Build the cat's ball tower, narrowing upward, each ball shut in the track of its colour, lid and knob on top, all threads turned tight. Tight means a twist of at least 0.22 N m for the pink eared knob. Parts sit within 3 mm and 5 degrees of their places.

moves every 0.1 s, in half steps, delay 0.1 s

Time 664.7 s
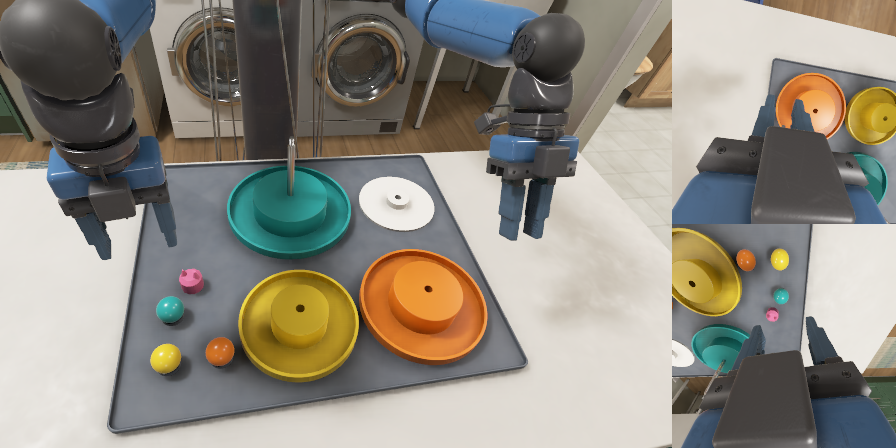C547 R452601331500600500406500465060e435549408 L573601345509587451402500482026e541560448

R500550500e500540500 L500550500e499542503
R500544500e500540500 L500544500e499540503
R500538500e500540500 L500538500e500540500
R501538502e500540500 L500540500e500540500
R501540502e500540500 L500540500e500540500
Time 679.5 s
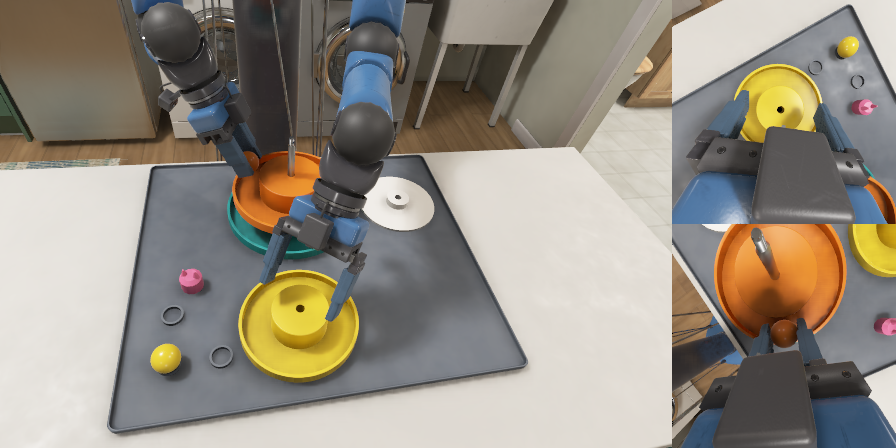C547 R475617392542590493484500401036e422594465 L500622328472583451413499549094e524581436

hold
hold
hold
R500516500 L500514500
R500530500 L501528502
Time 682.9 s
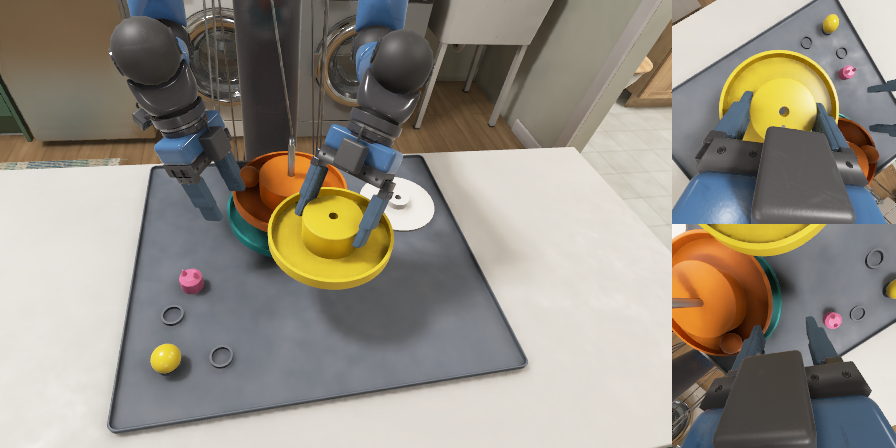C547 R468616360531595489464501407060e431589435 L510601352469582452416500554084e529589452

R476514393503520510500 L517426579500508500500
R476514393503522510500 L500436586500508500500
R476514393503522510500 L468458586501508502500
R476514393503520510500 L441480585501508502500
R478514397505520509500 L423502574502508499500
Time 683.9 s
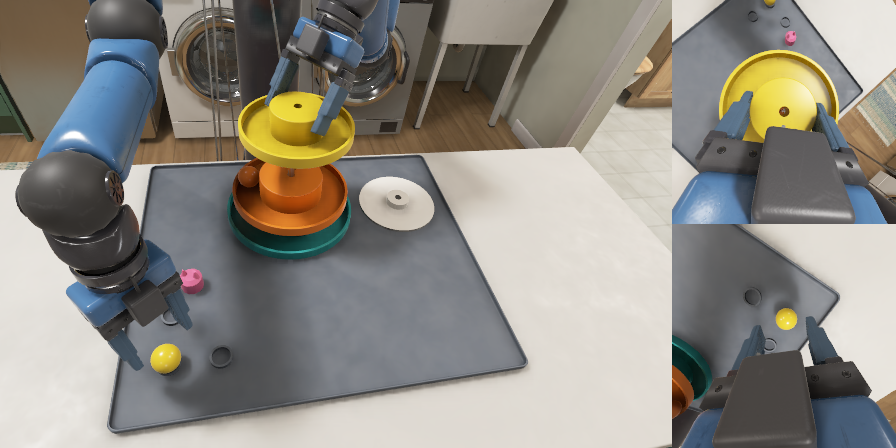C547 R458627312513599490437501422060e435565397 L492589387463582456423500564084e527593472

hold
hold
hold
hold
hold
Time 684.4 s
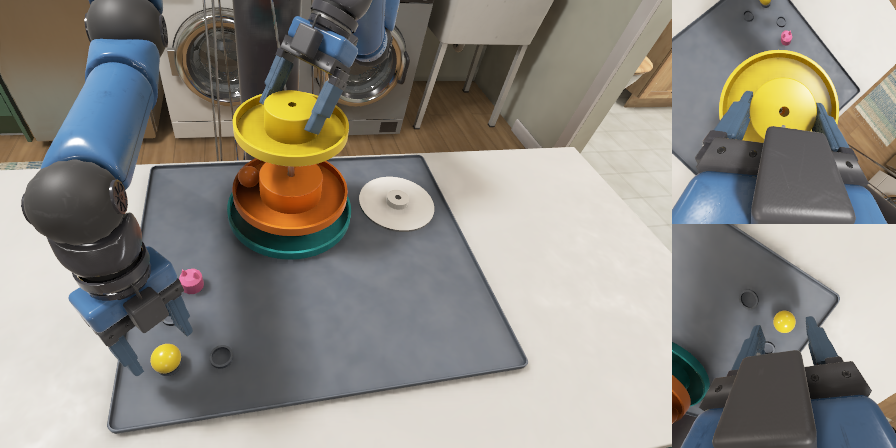C547 R458627312513599489437500423060e435565397 L491589388463582456423500564084e527593472

hold
hold
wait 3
R501512502 L501502502
R501526502 L501508502502500499500
R501534502 L501516502
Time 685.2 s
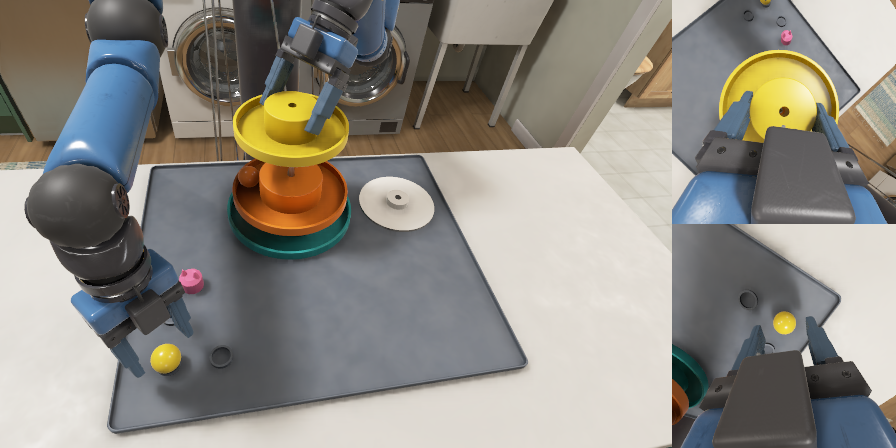C547 R458630312513599489437500423060e436565397 L491590388463582456423500564084e527593473

R500536500 L500522500
R500534500499500498500 L500524500
R500528500499500498460 L501524502
R500516500500500500460 L501528502
R500504500500500500460 L500534500
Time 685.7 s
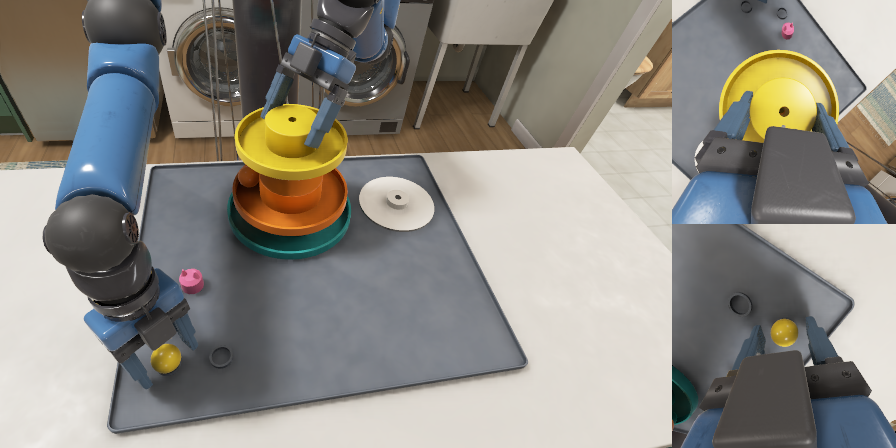C547 R458638312513599489437500423060e436563395 L491597388463582456423500564084e528594478

L501550502
L501558502
R501498502500498500460 L501550502
R501498502500500500490 L501536502
R500498500500500500490 L501518502
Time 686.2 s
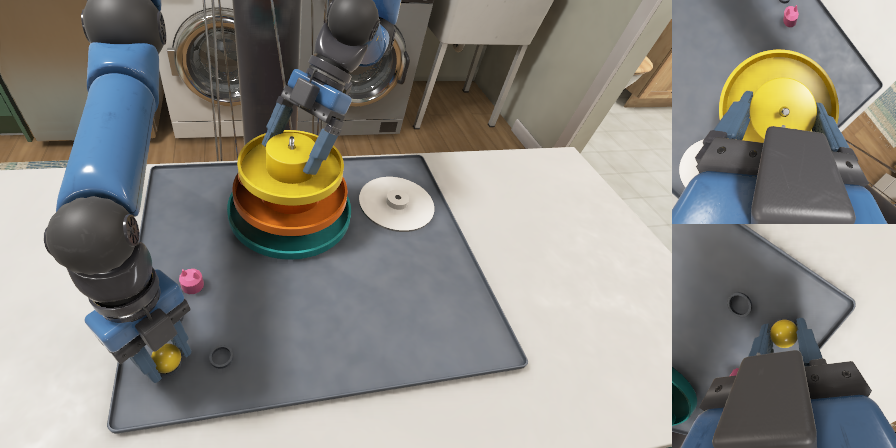C547 R458638312514599489437500423036e436564395 L491610388463582456423499564084e530594485

R500500500500500500490 L501504502
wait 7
R501498502
hold
R501498502
hold
hold
R504488516497498499500 L501498502500500500510
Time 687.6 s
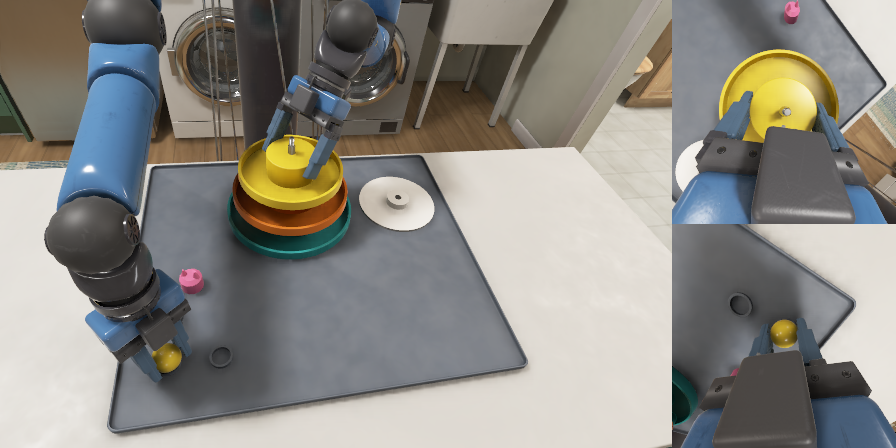C547 R458638312514599489437500423036e436564395 L491611388463582456423499564084e530594485

R508476532496496497500
R512464553497494495500
R517452568496492493500
R520448577495490494500 L498500501
R521446579495490491500 L500498500
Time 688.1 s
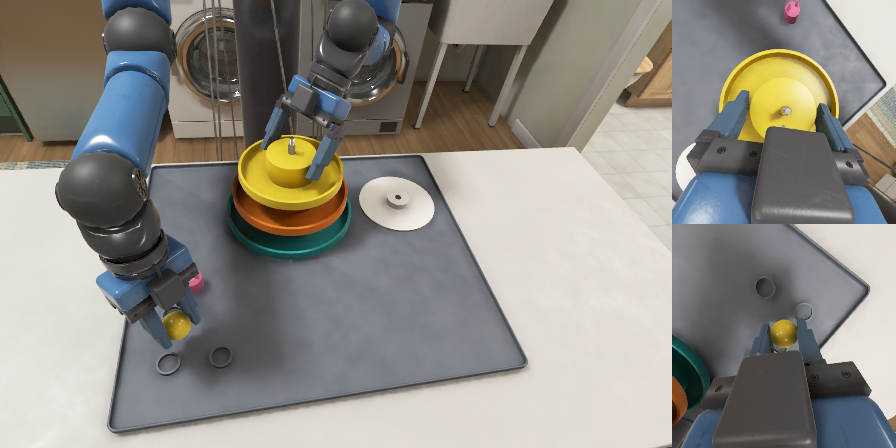C547 R462629325518597486441500419036e434579413 L492611388463582456423499564094e530594485

R522444581495490491500 L505486506
R520444582495490491500 L513472516500500500472
R522444581495490491500 L523452526
R523442583497488490500 L536438535500498500500
R522444586497488490500 L561448531501492497500
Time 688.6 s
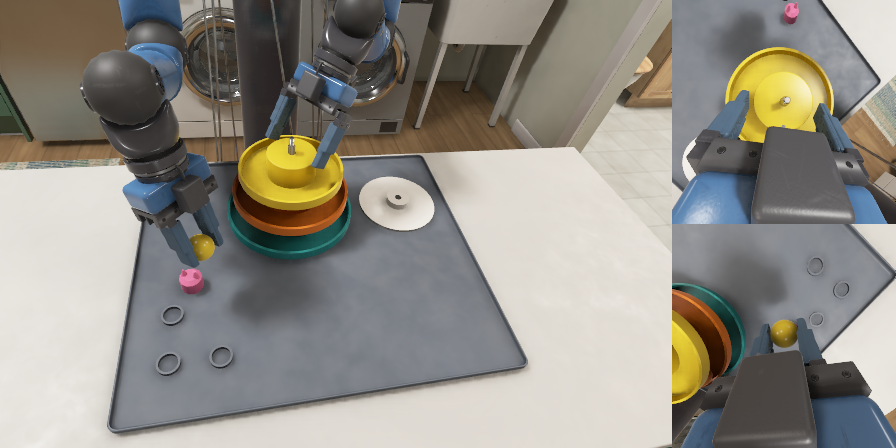C547 R467613347527595483449499414036e432588431 L495603392463582456423499563094e530593487

R522450586495490491500 L581472521503486496500
R526458588497488490500 L591504511505482497500
R526466593497488490500 L594530507505480497500
R525478595496488488500 L589548506504480495500
R526490597496488488500 L583558504503480496500
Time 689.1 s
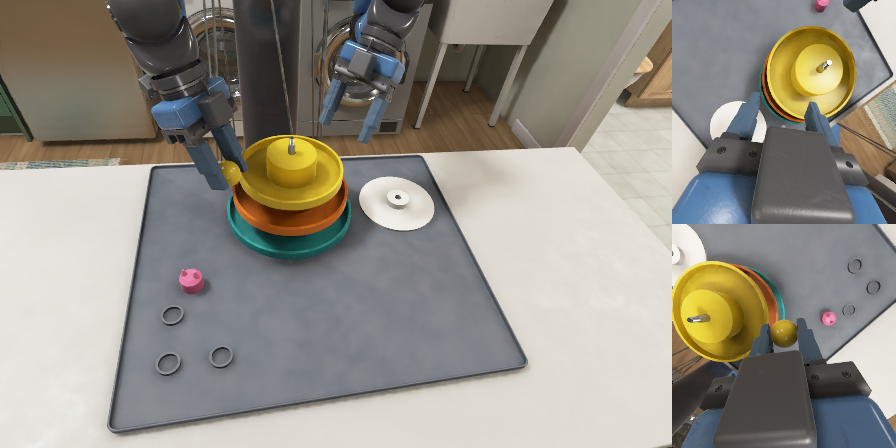C547 R474601372538591482458499409036e428592448 L518602397472584454414499551066e528593493

R526498597496488488500 L581562505504482498500
R525504591497488490500 L581564505505482497500
R516518561498492492500 L577564505504482495500
R508530528500496496500 L570564504503484496500
R502522508 L547556503502490499500
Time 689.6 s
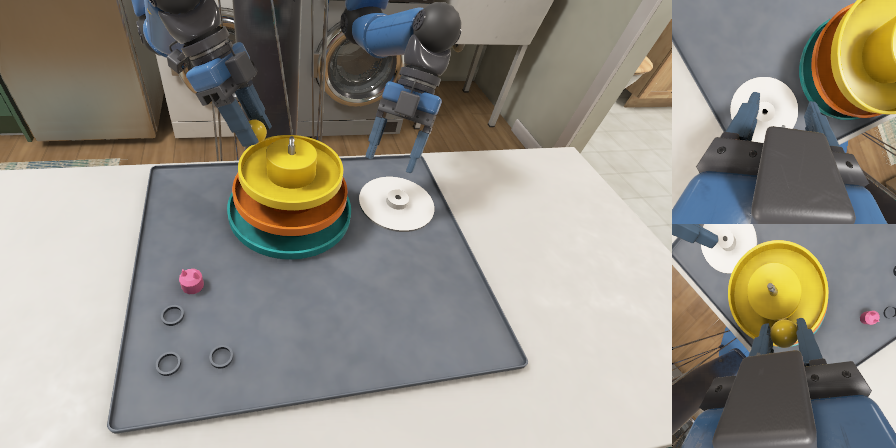C547 R479603394547587483467500406036e421593466 L540618398481586453407500537066e523592497

R500508500 L521546501502494499500
L507528501
hold
hold
hold
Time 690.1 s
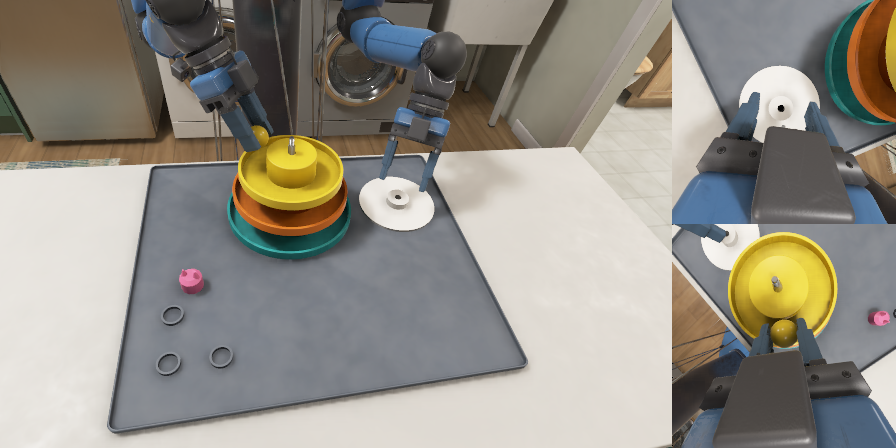C547 R479605394547587484467500406036e421593467 L544626399483587453406500533066e522592497

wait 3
R500500500
hold
hold
R500514500 L500512500
R499530498 L499526498
R497536499 L497536499
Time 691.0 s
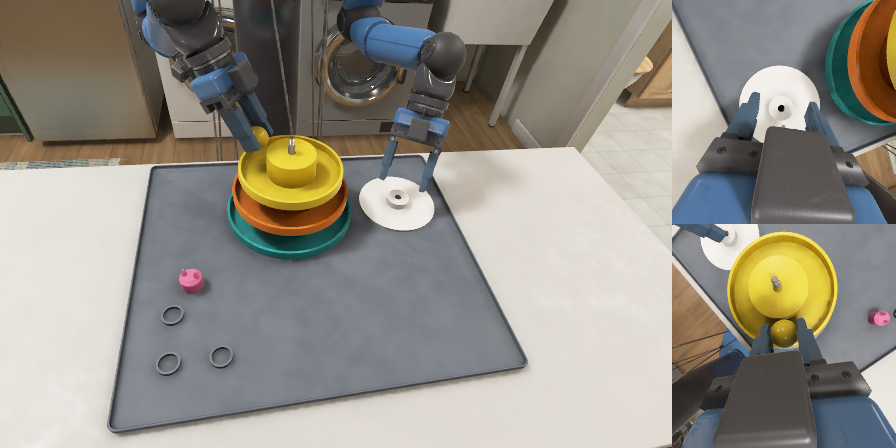C547 R479608394547587484467500405036e420593468 L544628398483587453406500533066e522592498

R497532499500500500512 L498540501
R498518501 L500536500
L500528500
R500500500 L500516500
hold
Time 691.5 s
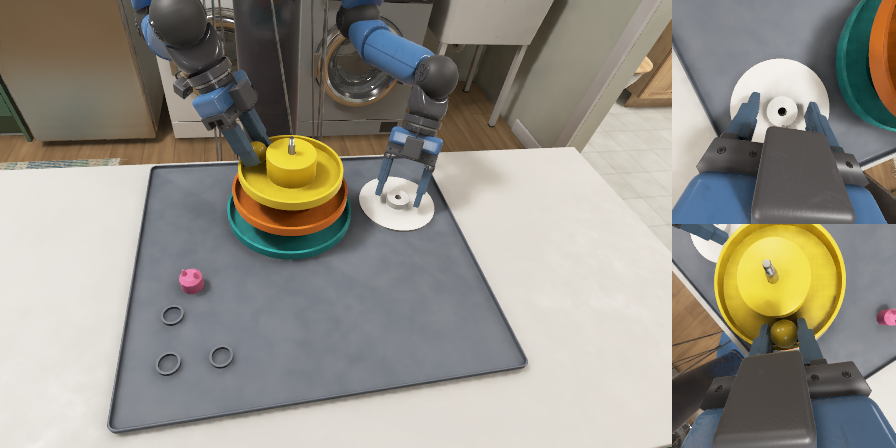C547 R479613394547587484467500405048e419593470 L544638398483587453406500533066e522592499

hold
L500498500499500498460
L500500500499500498460
L500500500500500500460
hold
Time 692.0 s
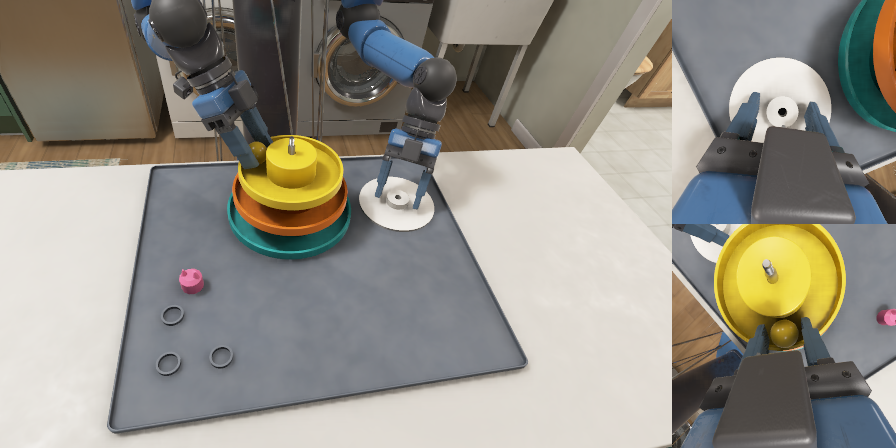C547 R479613394547587484467500405048e419593470 L544638398484587453406501533066e522592499

L500500500500500500460
L500500500500500500460
L500500500500500500490
L500500500500500500490
L500500500500500500490
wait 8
R502480499496502497500
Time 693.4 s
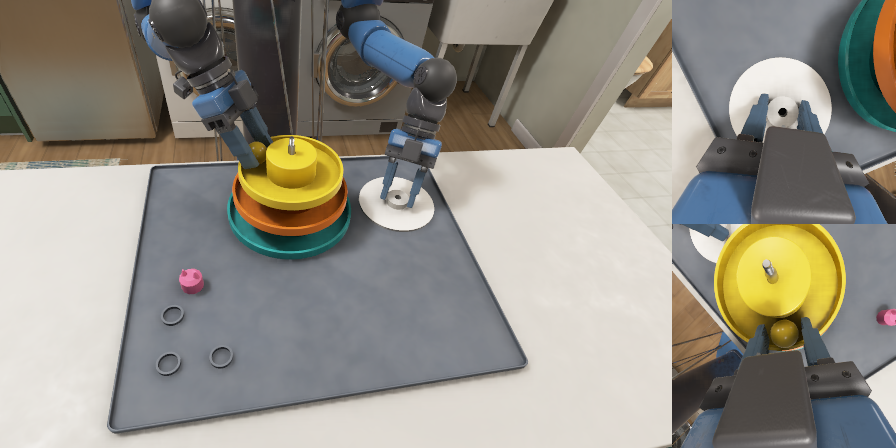C547 R479613394547587484467500405048e419593470 L544638398484587453406500533043e522592499

R501458497492502497508
R500438487490498498500
R500432475488494502500 L500496500
R499458464489486508500 L500478500
R499488455494478514500 L500454500
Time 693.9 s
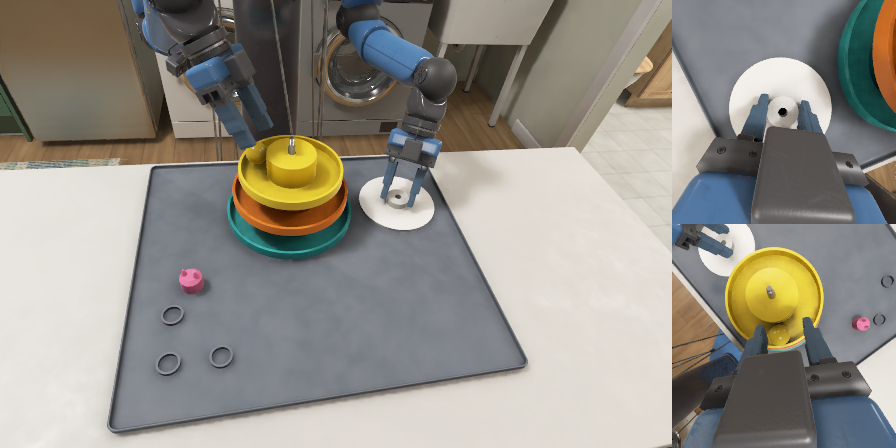C547 R479600389547585478472490404056e423594462 L544636398484587453406500533043e522592499

R497500452496476518500 L495426498
R497500452493474517500 L487404498
R498500454490474516500 L472398494
R498502454489474517500 L453402488
R497502452489474517500 L436412486
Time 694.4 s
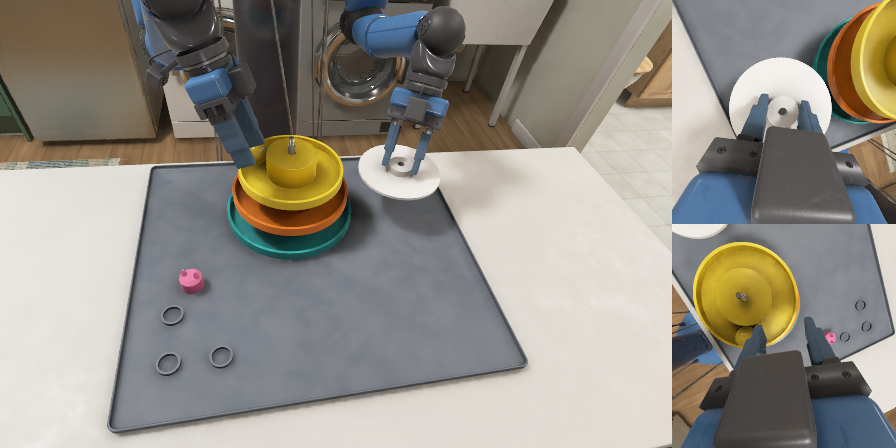C547 R479600375537591482499481402056e430592446 L538611397484587453406501533043e525593494

R496500450488474515500 L424420483
R496500450487474514500 L420424481
R496504453487472514500 L418426482
R491510453490470514500 L411440481
R485516454494470514500 L401456479
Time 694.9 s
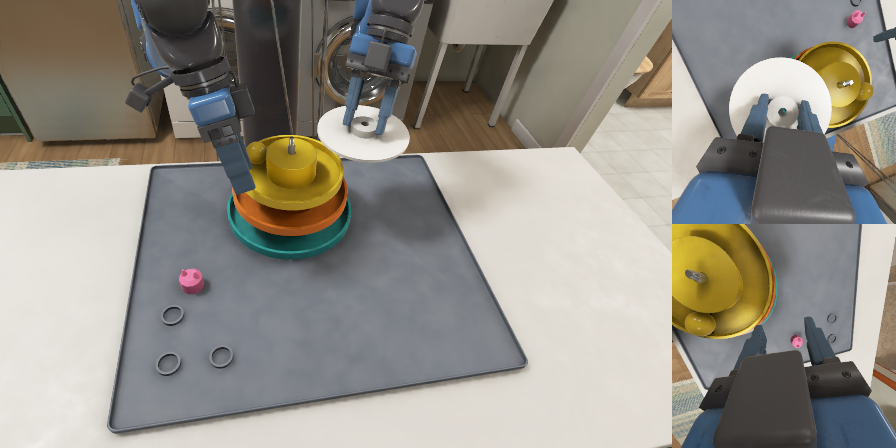C547 R477601362529594481529472408056e434589435 L516591392484587453405501533043e529594479

R478524457497470515500 L397482479
R471532461499468516500 L400504477
R465540468505468518500 L421514483
R463544472507470519500 L447516489
R459546474508472520500 L475512495
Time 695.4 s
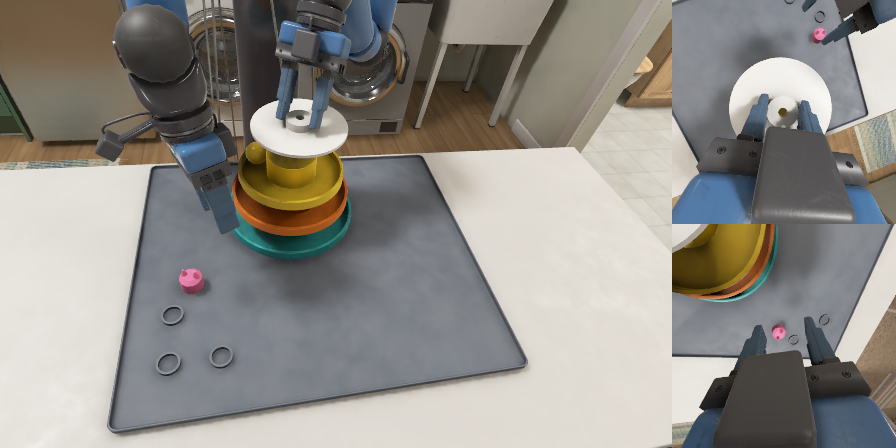C547 R469611351518598491559481421056e435586426 L492591387484587453406501533043e525593471

R458548475509472522500
R458550475508472523500
R460550476507476521500
R472548485505486513500
R487542493501494506500
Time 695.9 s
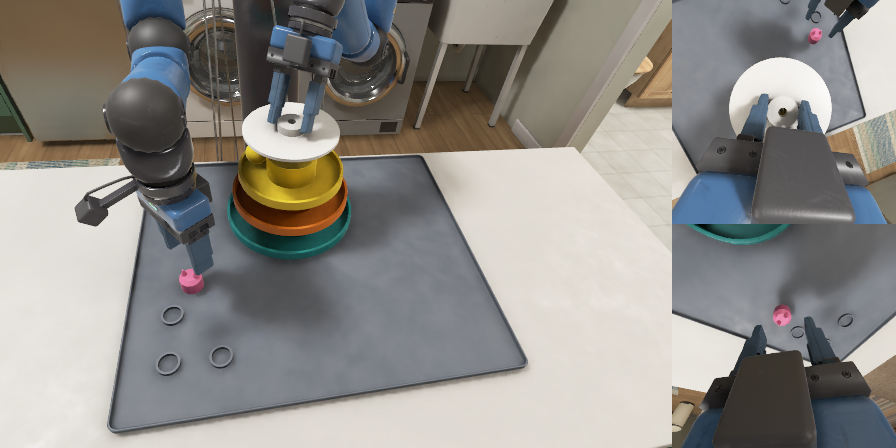C547 R459625345501600501577500436056e436582420 L492592387484587453406500533043e525593471

R495524498
hold
hold
hold
hold
R501512502 L500504500
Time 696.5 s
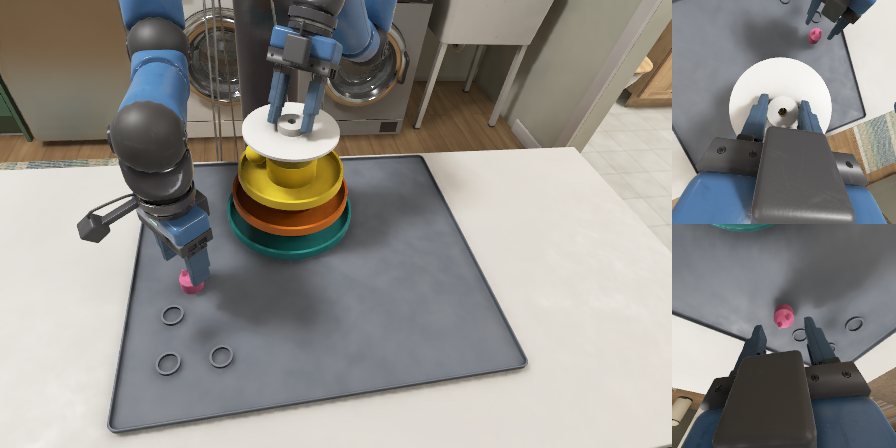C547 R458628345500600500577500436056e435583420 L492592387484587453406500533043e525593471

R501526502 L501510502
R501536502500498500500 L501514502
R501540502 L500518500
R501536502 L500520500
R500528500500500500460 L500520500
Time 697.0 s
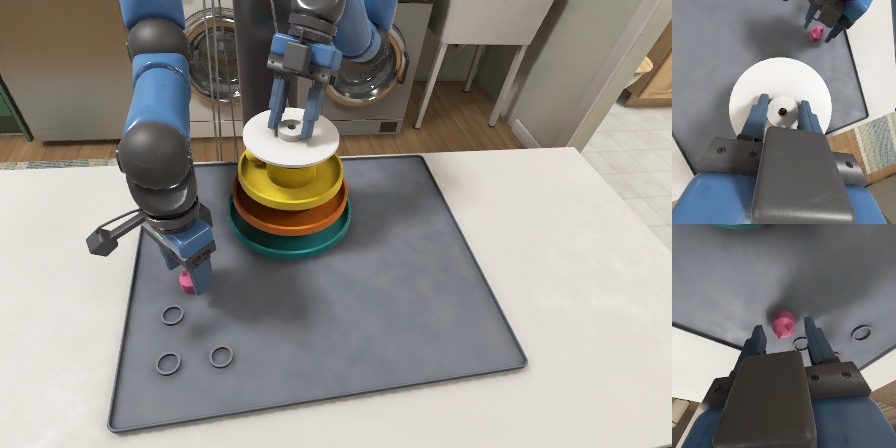C547 R458637345500600500578500437056e435583421 L492596387484587453406500533043e526593474

R500516500500500500460 L501520502
R500504500497500499460 L501520502
L501520502
R501498502500500500460 L500516500
R500498500500500500467 L500508500
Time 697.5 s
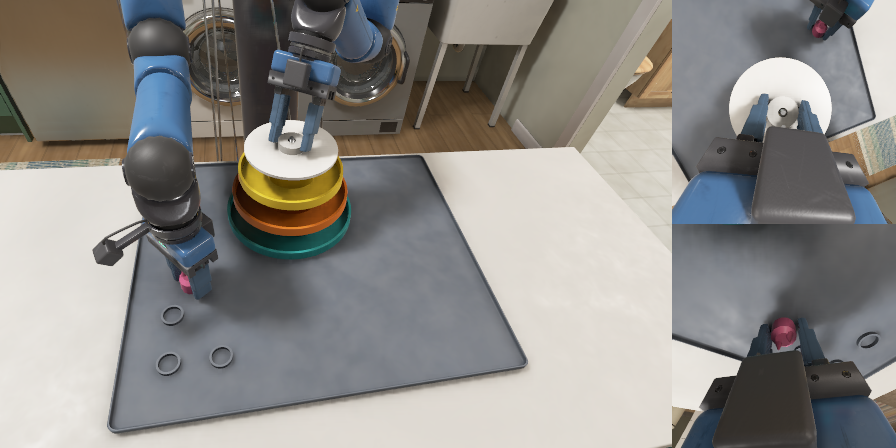C547 R458640345500600499578500437033e435583422 L492602387484587453406500533043e527593477

hold
hold
hold
L498500501499500498517
hold
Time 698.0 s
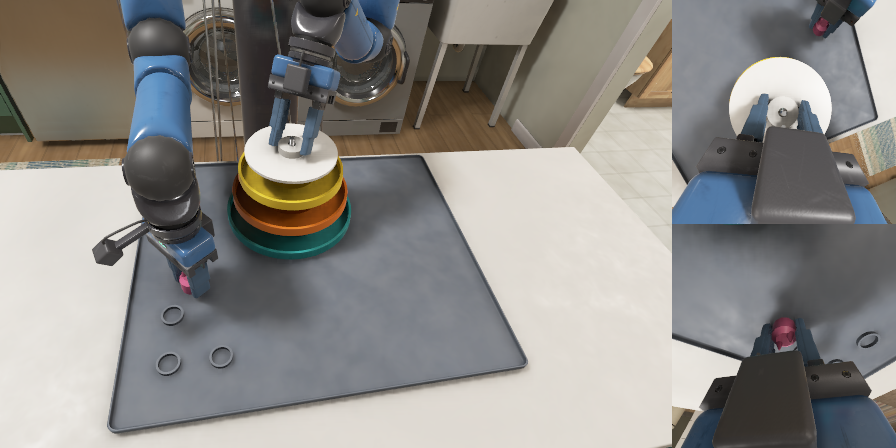C547 R458640345500600499578500437033e435583422 L492603387484587453406501533043e527593478

hold
hold
hold
hold
hold
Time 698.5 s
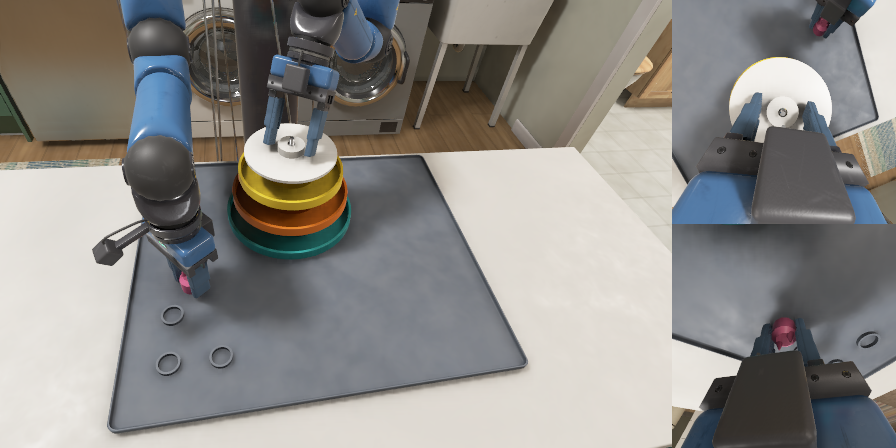C547 R458640345500600499578500437033e435583422 L492603387484587452406501533060e527593478

hold
R500496500 L500496500
R500488500e501488497 L500488500e501488502
R500474500e501472497 L500474500e502474504
R501462502e500462500 L501462502e501462502
R499454503e500458500 L501454502e499460498
R498448501e501458497 L500448500e498458496
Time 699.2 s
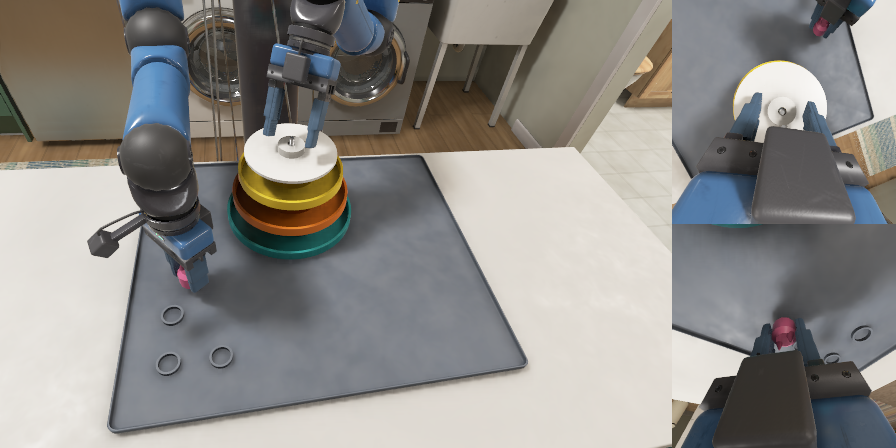C547 R458634345500600499578500437033e435578422 L492597387484587452406501533060e527588478

R500450500e501458497 L500450500e498458496
R502458499e501458497 L500456500e500460500
R500460500e501458497 L500460500e501460502
R500460500e500458500 L500460500e501460502
R500456500e500458500 L500458500e500460500
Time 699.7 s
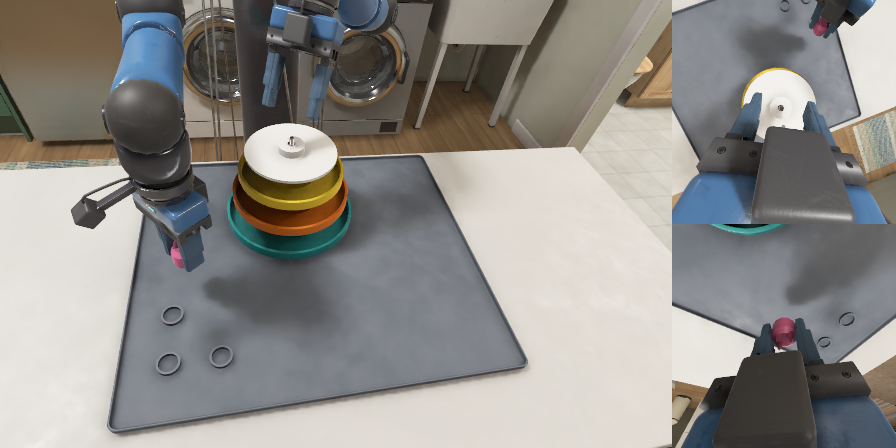C547 R458620345500600499578500437033e435564422 L492583387484587452406501533060e527574477

R501458502e500458500 L500458500e500460500
R500460500e500458500 L500458500e501460502
R498462501e500458500 L500460500e501460502
R500458500e499458498 L500460500e501460502
R501458502e502458499 L500460500e501460502
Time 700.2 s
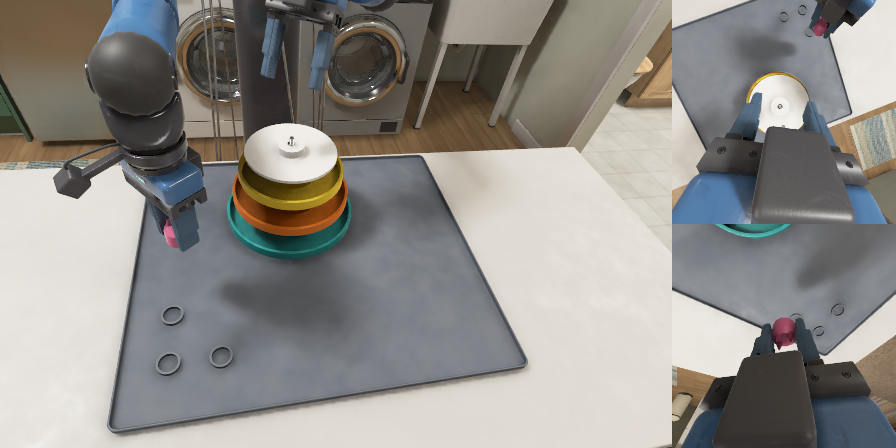C547 R458609345500600499578500437033e435553422 L492572387484587452406501533060e527563477

R500466500e500458500 L498466501e503460505
R500478500e500466500 L499478503e505466509
L501490502
hold
hold
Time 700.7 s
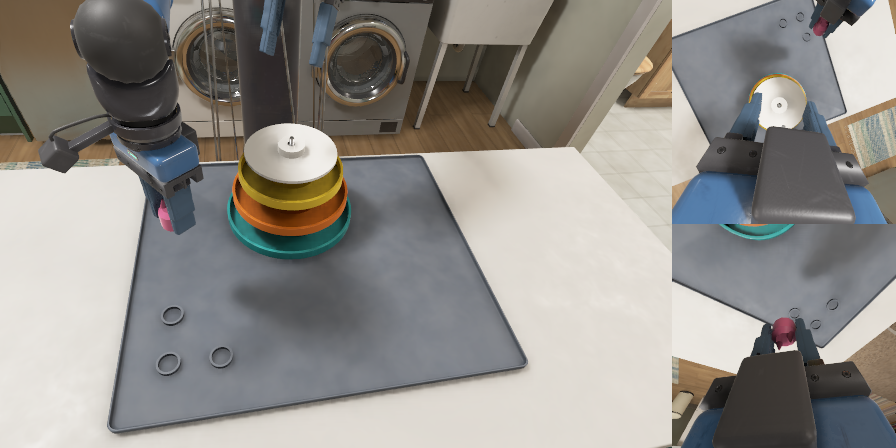C547 R458603345500600499578500437033e435546422 L492565387484587452406501533060e528556478

L499498498
hold
R502496504 L504500503
R509486513498496501500 L522504507
R520474526496488500500 L542508512500500500534
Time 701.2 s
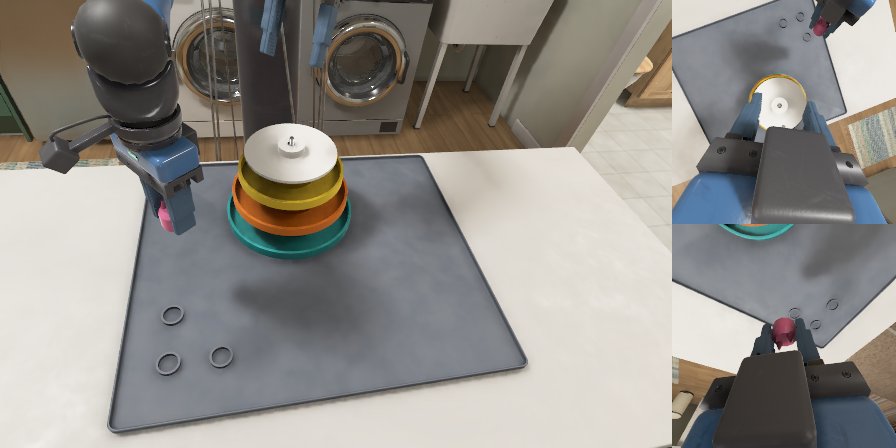C547 R458602345500600499578499437033e435546422 L492565387484587453406501533060e528556478

R535456541492480497500 L570514518499500503500
R547444556489474497500 L593518524
R553438563487470498500 L604520527500500500500
R555440566489468497500 L606520526
R558450569493468495500 L606522526
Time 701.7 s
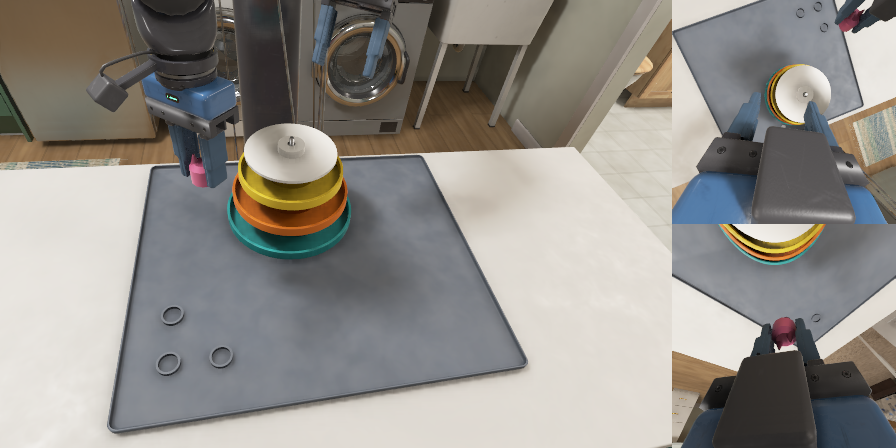C547 R470588359503599489590492457033e436552436 L516570393483586453406500534078e529556493

R560466572496466497500 L603522525
R559490575501466502500 L602522523500500500500
R559516575506466503500 L599522521
R556538572512468505500 L581518517
R548552565514472510500 L557512513
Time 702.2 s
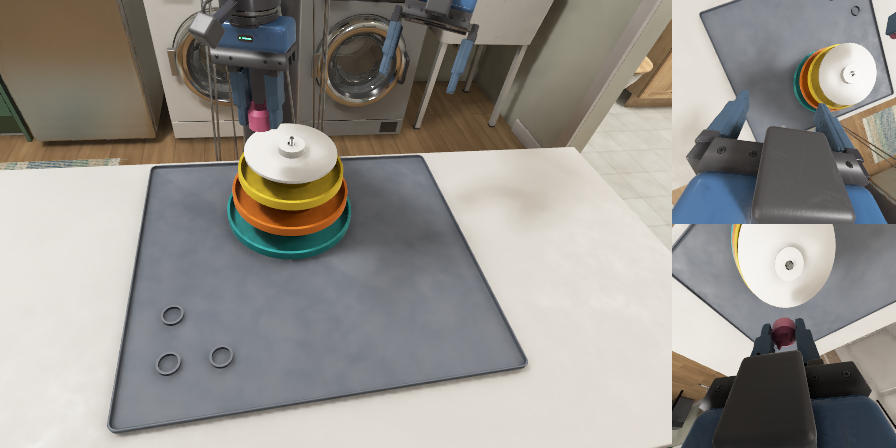C547 R486585380506599491599493488033e437554445 L543577400482586452406499534094e523555495

R534546548512480510500 L528506506
R521534532508488507500 L507500501
R508518516504494503500 L500498500
R502504504
hold
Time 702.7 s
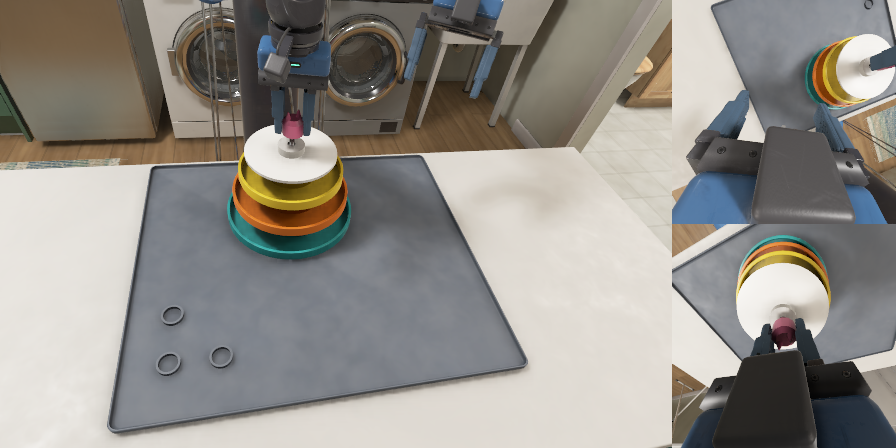C547 R493595389500600499600500502033e439553446 L549578401483586453406500534094e522555494

hold
hold
L500500500
hold
hold
R498510501
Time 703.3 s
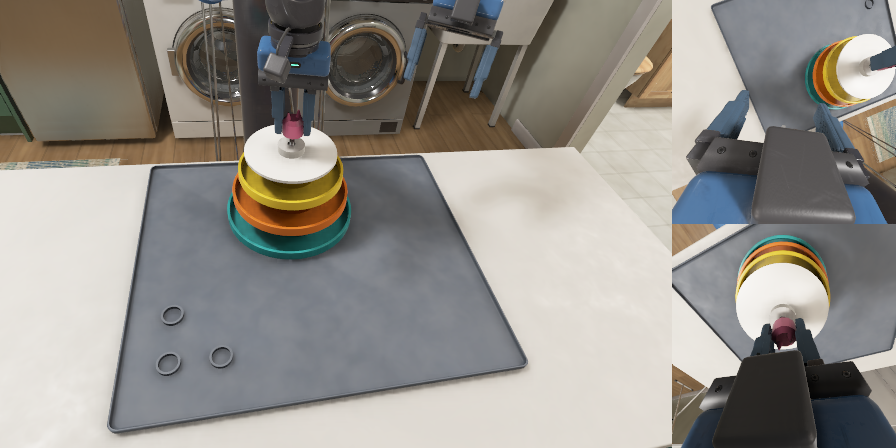C547 R493595389500600499600500502033e439553446 L549578401483586453406500534094e523555494

R498518501503500501500
R498522501
R500518500500502500500
R500510500500514500500
R500504500500532500500
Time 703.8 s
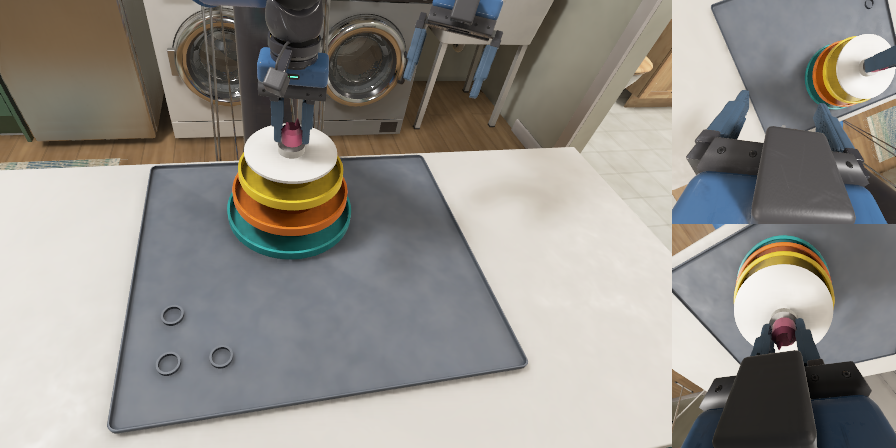C547 R493599389500600501600500499033e438554446 L549578401483586453406500534094e522555494

R500504500500554500500
R500504500500572500500
R500504500500590500500
R500504500500602500500
R500504500500604500500
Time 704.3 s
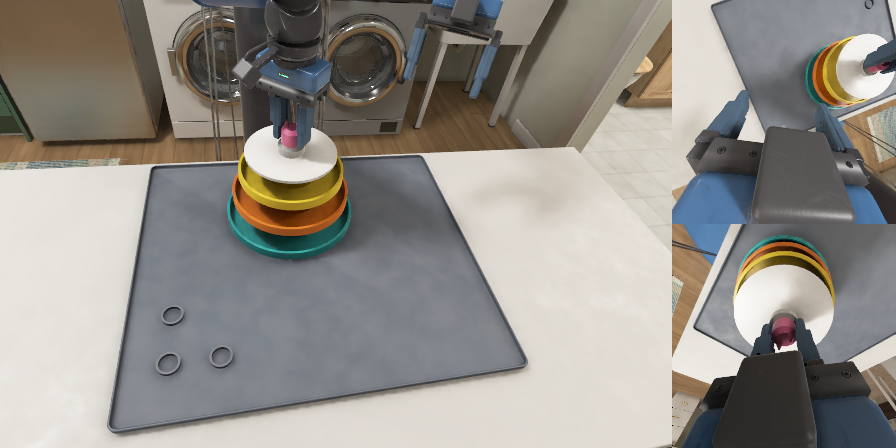C547 R493599389500600501579500439033e438554446 L549578401483586453406500534094e522555494

R500504500500606500500
R500504500500608500500
R500504500500606500500
R500504500500606500500
R500504500500606500500
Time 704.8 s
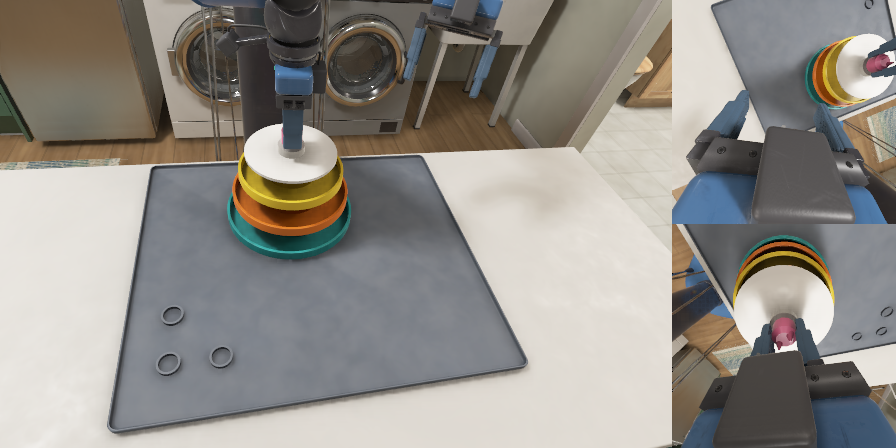C547 R493599389501600500491500400033e438554446 L549578401483586453406500534094e523555494

R500504500500606500500
R500504500500606500500
R500504500500606500500
R500504500500606500500
R500504500500608500500
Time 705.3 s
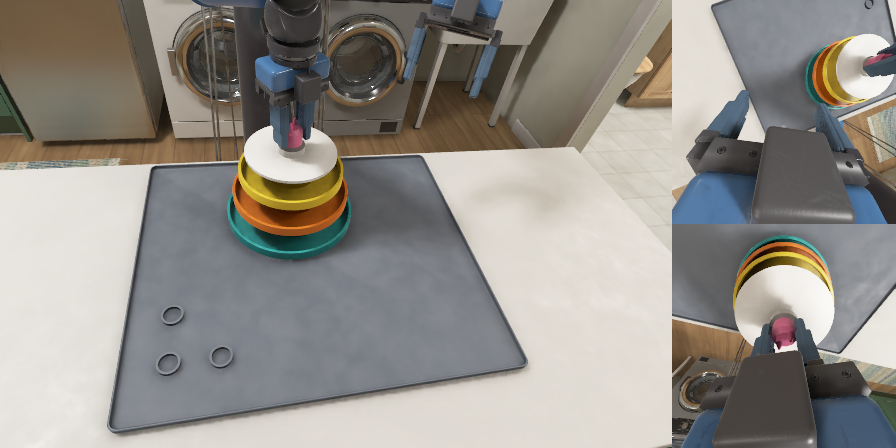C547 R493599389500600499411500455033e438554446 L549578401483586453406500534094e523555494

R500504500500608500500
R500504500500606500500
R500504500502606499500
R501504502502606499500
R501504502500606500500
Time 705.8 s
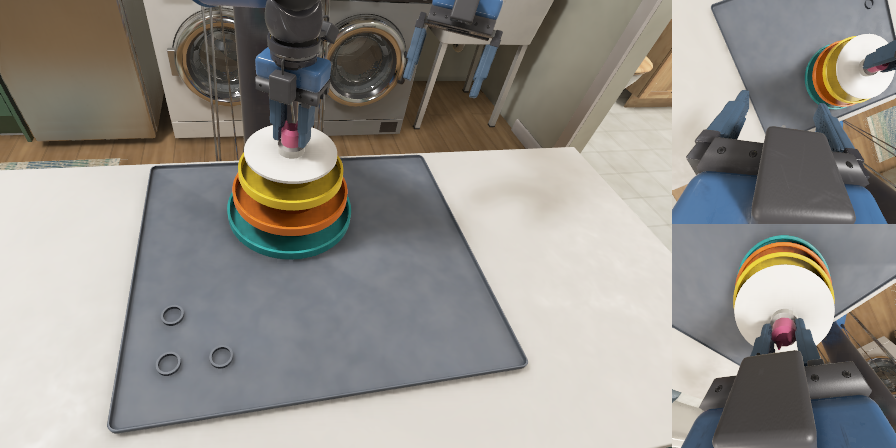C547 R493599389500600500414500552033e438554446 L549578401483586453406500534094e523555494

R500504500500606500500
R500504500500606500500
R500504500500606500500
R500504500500606500500
R500504500500596500500
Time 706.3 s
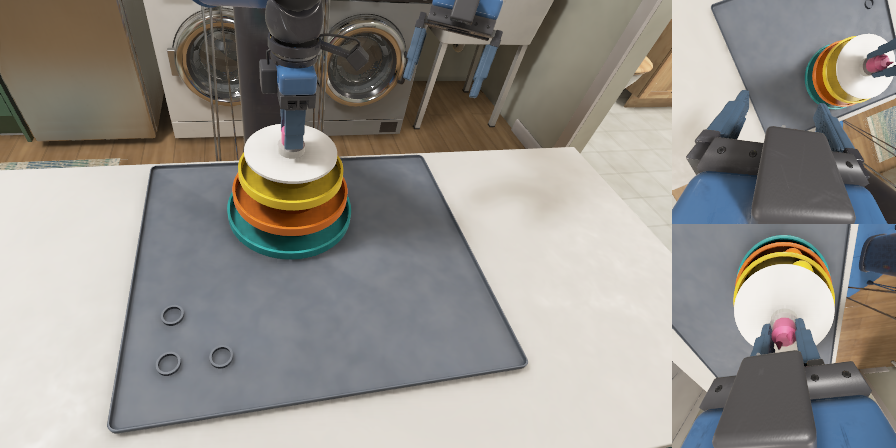C547 R493599389500600500498500600033e438554446 L549578401483586453406500534094e523555494

R500504500500582500500
R500504500500562500500
R500504500500542500500
R500504500500524500500
hold
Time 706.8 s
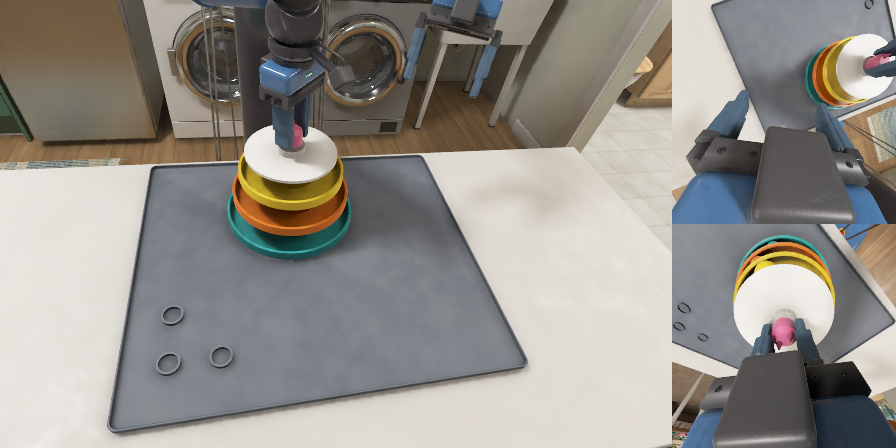C547 R493599389500600500555500584033e438554446 L549578401483586453406500534094e523555494

hold
R500502500500484500510
R500500500500466500500
R500500500500444500500
R500500500500424500500
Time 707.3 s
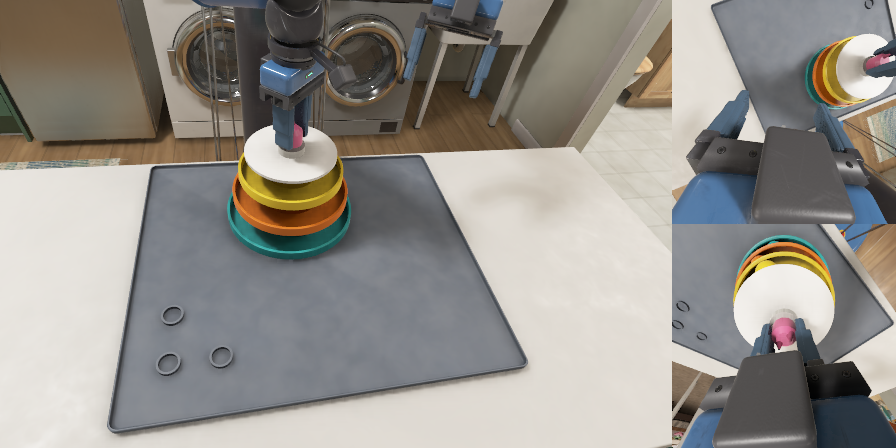C547 R493599389499600500540500591033e438554446 L549578401483586453406500534094e523555494

R500500500500408500500
R500500500500398500500
R500498500500394500500
R500498500500392500500
R500500500500390500500
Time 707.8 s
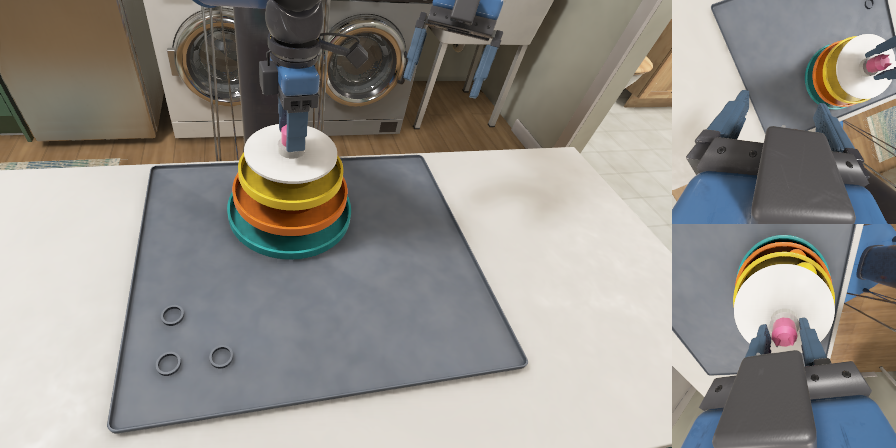C547 R493599389500600500451500587043e438554446 L549578401483586453406500534094e523555494

R500500500500392500500
R500500500500392500500
R500500500500392500500
R500500500500392500500
R500500500500392500500
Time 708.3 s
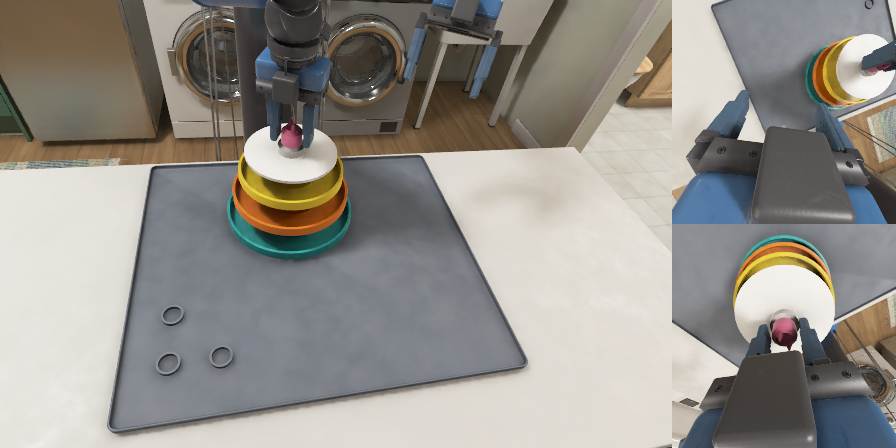C547 R493599389500600499400500501043e438554446 L549578401483586453406500534094e523555494

R501500502501390502500
R501500502501390502500
R500498500500392500500
R500498500500392500500
R498500501500392500500
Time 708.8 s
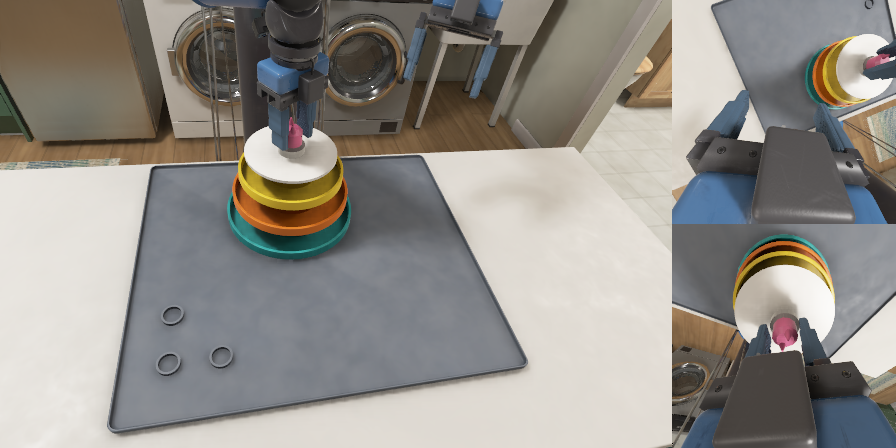C547 R493599389500600500449500414043e438554446 L549578401483586453406500534094e523555494

R500500500500392500500
R500500500500392500500
R500500500500392500500
R500500500500392500500
R500498500500392500500
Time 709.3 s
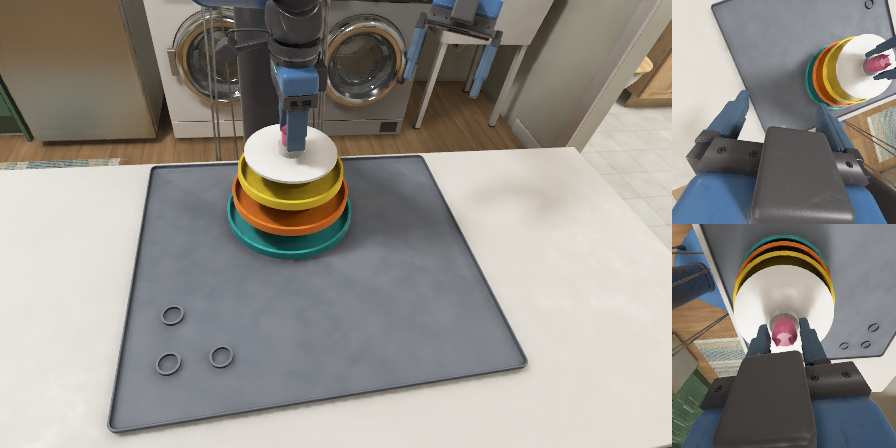C547 R493599389500600500548500412043e438554446 L549578401483586453406500534094e523555494

R500498500500392500500
R500500500500392500500
R500500500500402500500
R500500500500418500460
R500500500500438500460
